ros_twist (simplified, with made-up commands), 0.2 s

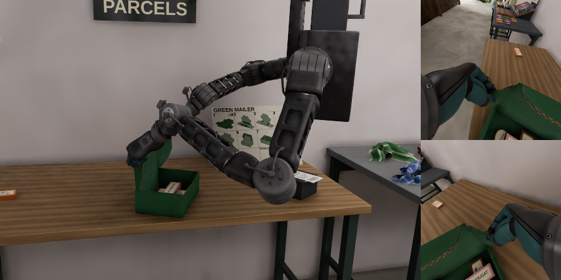R 568 -28 202, 21 62 -75, 77 -58 -26, 0, tips 13 40 124, 18 52 124, 7 53 125, -10 43 56. L 538 279 199, 32 -57 -76, -66 -70 25, 0, tips 14 -39 124, 24 -50 125, 6 -52 124, -10 -43 56. Base. Camera -24 1416 597, 27 -93 -25, -96 -28 3

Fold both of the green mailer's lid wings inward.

right_twist: {linear: {x: -0.046, y: 0.055, z: 0.001}, angular: {x: 0.07, y: 0.04, z: -0.55}}
right_gripper: {position: 0.000}
right_thumb: {thumb_x: -0.034, thumb_y: -0.142, thumb_z: 0.071}
right_index: {index_x: 0.006, index_y: 0.059, index_z: 0.027}
right_middle: {middle_x: 0.010, middle_y: 0.085, middle_z: 0.050}
right_ring: {ring_x: 0.000, ring_y: 0.000, ring_z: 0.000}
left_twist: {linear: {x: -0.033, y: -0.065, z: -0.001}, angular: {x: -0.09, y: 0.06, z: 0.55}}
left_gripper: {position: 0.000}
left_thumb: {thumb_x: -0.034, thumb_y: 0.141, thumb_z: 0.071}
left_index: {index_x: 0.023, index_y: -0.076, index_z: 0.035}
left_middle: {middle_x: 0.006, middle_y: -0.075, middle_z: 0.041}
left_ring: {ring_x: 0.002, ring_y: 0.005, ring_z: 0.000}
cmd_vel: {linear: {x: 0.000, y: 0.000}, angular: {z: 0.00}}
